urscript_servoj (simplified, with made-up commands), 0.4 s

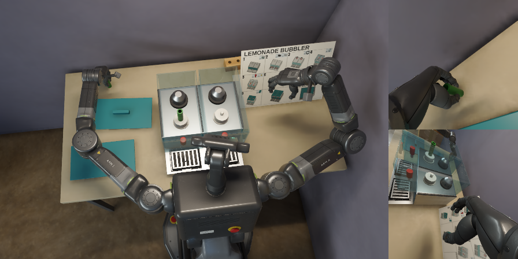R joints 117 68 -52 101 114 -102 -9, 436 -312 303, -4 -6 -100, 58 81 -7, 62, tips 15 8 125, 24 85 126, 7 85 125, -10 40 66, -22 39 59. L joints 108 48 -96 54 90 -53 7, 724 429 40, -5 0 -100, -100 0 5, 15, tips 15 -32 124, 24 -61 126, 6 -63 125, -10 -40 64, -21 -39 57. Torso joints 112. Base. Camera -81 99 1343, 36 -5 -93, -12 -99 1
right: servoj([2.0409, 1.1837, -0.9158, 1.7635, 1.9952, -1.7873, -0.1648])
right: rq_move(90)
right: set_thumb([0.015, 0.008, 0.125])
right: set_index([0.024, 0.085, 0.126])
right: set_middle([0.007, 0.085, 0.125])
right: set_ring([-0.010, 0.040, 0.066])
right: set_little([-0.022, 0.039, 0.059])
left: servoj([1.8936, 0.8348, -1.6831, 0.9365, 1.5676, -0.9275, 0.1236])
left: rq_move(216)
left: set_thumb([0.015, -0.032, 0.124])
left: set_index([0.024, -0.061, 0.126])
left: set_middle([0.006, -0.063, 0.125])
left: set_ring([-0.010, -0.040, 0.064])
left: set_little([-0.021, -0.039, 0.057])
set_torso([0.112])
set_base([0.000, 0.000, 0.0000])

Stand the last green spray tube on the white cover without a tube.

right: servoj([2.0374, 1.1853, -0.9168, 1.7655, 1.9947, -1.7845, -0.1660])
right: rq_move(89)
right: set_middle([0.007, 0.085, 0.126])
right: set_little([-0.021, 0.039, 0.059])
left: servoj([1.9352, 0.8318, -1.7265, 0.9328, 1.6012, -0.9356, 0.1181])
left: rq_move(254)
left: set_thumb([0.016, -0.042, 0.121])
left: set_index([0.023, -0.054, 0.124])
left: set_middle([0.006, -0.058, 0.123])
left: set_ring([-0.010, -0.040, 0.061])
left: set_little([-0.021, -0.039, 0.055])
set_torso([0.113])
